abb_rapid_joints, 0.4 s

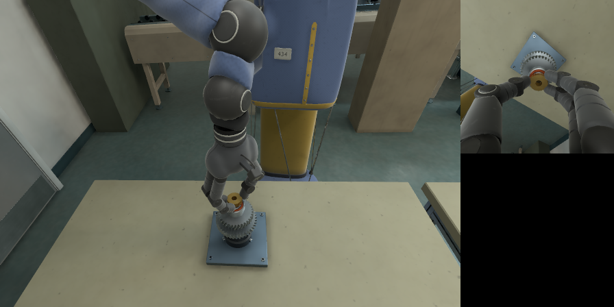R joints 126 25 -123 100 -69 29 -151, 788 -131 188, 0 0 -100, 65 -76 0, 24, tips 0 -23 175, 15 22 176, -15 24 177. Torso joints 612. Base. Camera 1139 -41 649, -72 -19 -67, -19 98 -7
MoveAbsJ [125.8,25.3,-123.2,99.5,-69.0,28.5,-150.8], vmax, fine, tool0;
g_MoveTo 24.1;
Set_thumb [0.0,-23.4,175.4];
Set_index [15.2,22.3,176.2];
Set_middle [-15.2,24.2,176.9];
Set_torso [611.7];
Set_base [0.0,0.0,0.0];

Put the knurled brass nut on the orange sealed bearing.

MoveAbsJ [123.7,26.2,-120.2,98.8,-72.0,27.3,-125.4], vmax, fine, tool0;
g_MoveTo 9.1;
Set_thumb [0.0,3.4,163.4];
Set_index [15.2,3.8,169.2];
Set_middle [-15.2,2.3,168.3];
